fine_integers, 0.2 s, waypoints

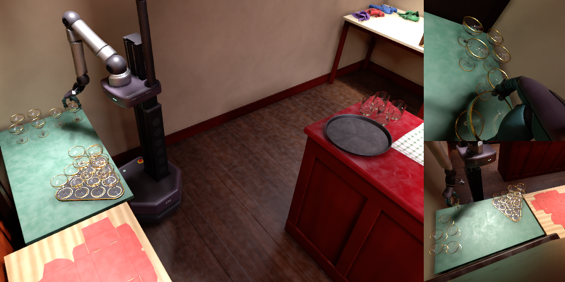R 258 -321 177, 0 0 -100, 62 -78 0, 81, tips 15 -1 125, 24 94 125, 6 95 125, -10 42 57, -22 41 51. Base. Camera 893 1605 1483, -53 -53 -66, -71 70 0
25800,-32147,17674,29637,10320,29,8072,1534,-127,12451,2401,9429,12550,597,9461,12545,-1024,4155,5658,-2178,4148,5089,0,0,0

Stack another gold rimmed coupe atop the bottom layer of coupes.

28168,-25927,19951,29461,10840,25,6577,1560,1068,12590,2369,8737,12630,588,8913,12548,-1047,4167,5660,-2139,4152,5063,-8,-8,-1
